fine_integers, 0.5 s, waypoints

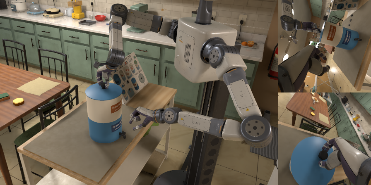R 513 -170 1151, 0 0 -100, 35 -94 0, 42, tips 14 18 125, 24 75 125, 6 75 125, -10 41 61, -22 39 57. L 436 139 1080, 65 -17 -74, -16 92 -35, 13, tips 15 -28 124, 15 -67 126, 6 -44 74, -10 -40 66, -22 -39 59. Base. Camera 722 1020 1776, -29 -82 -49, -95 32 3
51316,-17035,115075,30882,5520,32,4225,1433,1784,12451,2382,7538,12546,621,7479,12478,-967,4105,6135,-2151,3934,5717,43625,13892,108043,-3625,24152,-3662,1255,1505,-2758,12386,1467,-6668,12576,618,-4358,7381,-973,-3998,6602,-2160,-3892,5923,0,0,0

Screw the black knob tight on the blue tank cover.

52399,-19609,121355,30890,5518,38,6036,1534,884,12451,2382,8438,12546,621,8479,12578,-966,4137,6536,-2151,3934,5917,43645,13876,108004,-3626,24155,-3661,1268,1513,-2752,12387,1454,-6713,12525,613,-4389,7333,-978,-3995,6591,-2125,-3898,5885,1,8,0
